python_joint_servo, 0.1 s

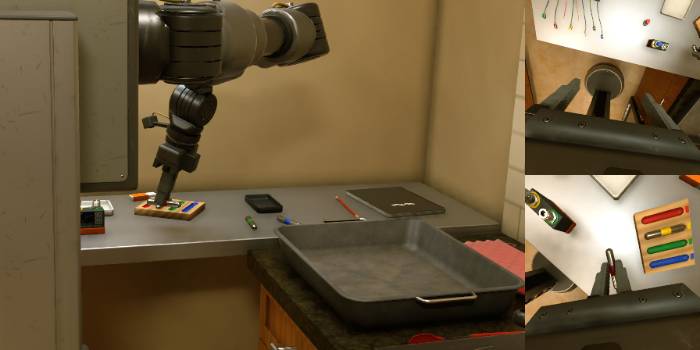R joints 90 49 -110 91 -52 4 77, 575 -331 65, 17 26 -95, 83 -56 0, 12. L joints 135 -4 -120 100 -48 39 -163, 457 -9 313, 0 0 -100, 0 -100 0, 110. Torso joints 801. Camera -1141 8 537, 93 -30 -23, -30 -95 4
right.servo_j([1.577, 0.848, -1.927, 1.596, -0.916, 0.067, 1.347])
right.gripper.move(0.012)
left.servo_j([2.365, -0.073, -2.102, 1.753, -0.836, 0.678, -2.845])
left.gripper.move(0.110)
torso.move(0.801)

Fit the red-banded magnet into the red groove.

right.servo_j([1.556, 0.823, -1.907, 1.566, -0.913, 0.007, 1.523])
right.gripper.move(0.000)
left.servo_j([2.359, -0.073, -2.104, 1.756, -0.834, 0.670, -2.842])
torso.move(0.805)
